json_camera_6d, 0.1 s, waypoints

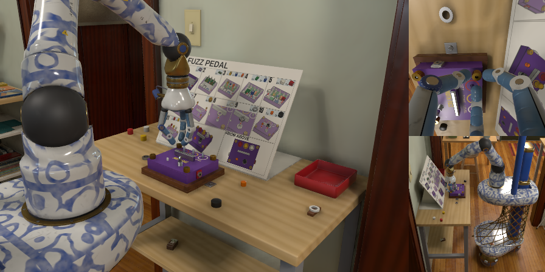R -70 8 1050, 0 94 34, 95 -10 28, 21, tips 0 -19 147, 16 9 147, -16 9 147. Base. Camera 432, 0 -94 -34
{"arm": {"position": [-0.070, 0.008, 1.050], "rotation": [-0.300, -0.319, 0.899, 0.954, -0.104, 0.281], "gripper": 0.021, "thumb": [0.000, -0.019, 0.147], "index": [0.016, 0.009, 0.147], "middle": [-0.016, 0.009, 0.147]}, "base": [0.000, 0.000, 0.000]}

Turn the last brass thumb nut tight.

{"arm": {"position": [-0.070, 0.008, 1.049], "rotation": [-0.545, -0.279, 0.791, 0.838, -0.186, 0.512], "gripper": 0.021, "thumb": [0.000, -0.019, 0.147], "index": [0.016, 0.010, 0.147], "middle": [-0.016, 0.009, 0.147]}, "base": [0.000, 0.000, 0.000]}
